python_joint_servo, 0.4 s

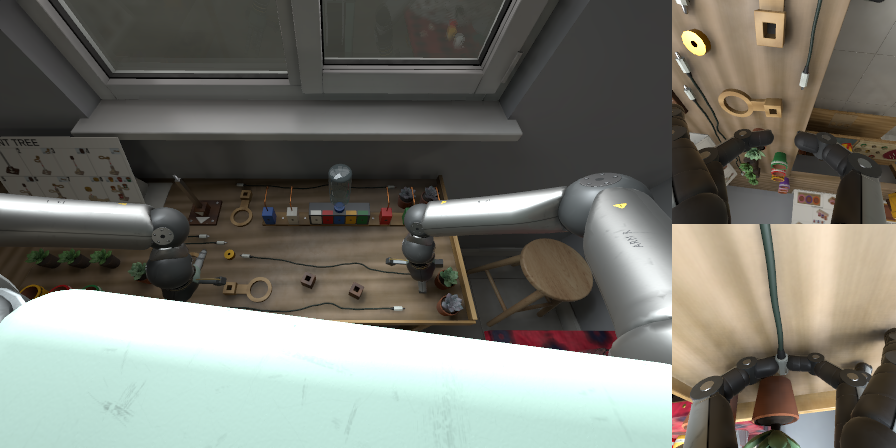R joints 69 25 -122 93 -68 -30 163, 403 -230 760, 5 -32 -95, 100 2 4, 6, tips 0 -14 127, 23 103 128, 0 9 129, -23 90 139. L joints 73 70 -121 131 -79 -46 165, 249 421 875, 2 37 -93, -99 -11 -7, 21, tips 0 20 129, 23 -103 129, 0 -18 130, -23 -103 129. Torso joints 846. Base. Camera 118 10 1555, 48 6 -87, 12 -99 0
right.servo_j([1.207, 0.433, -2.123, 1.621, -1.188, -0.517, 2.849])
right.gripper.move(0.006)
right.move_thumb(0.000, -0.014, 0.127)
right.move_index(0.023, 0.103, 0.128)
right.move_middle(0.000, 0.009, 0.129)
right.move_ring(-0.023, 0.090, 0.139)
left.servo_j([1.269, 1.215, -2.112, 2.293, -1.375, -0.811, 2.886])
left.gripper.move(0.021)
left.move_thumb(0.000, 0.020, 0.129)
left.move_index(0.023, -0.103, 0.129)
left.move_middle(0.000, -0.018, 0.130)
left.move_ring(-0.023, -0.103, 0.129)
torso.move(0.846)
base.move(0.000, 0.000, 0.000)

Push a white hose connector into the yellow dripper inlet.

right.servo_j([1.270, 0.472, -2.086, 1.735, -1.283, -0.498, 2.907])
right.gripper.move(0.000)
right.move_thumb(0.000, 0.001, 0.118)
right.move_index(0.023, 0.094, 0.136)
right.move_middle(0.000, -0.015, 0.111)
right.move_ring(-0.023, 0.087, 0.141)
left.servo_j([1.269, 1.217, -2.113, 2.296, -1.375, -0.813, 2.887])
left.gripper.move(0.020)
left.move_index(0.023, -0.102, 0.129)
left.move_middle(0.000, -0.018, 0.131)
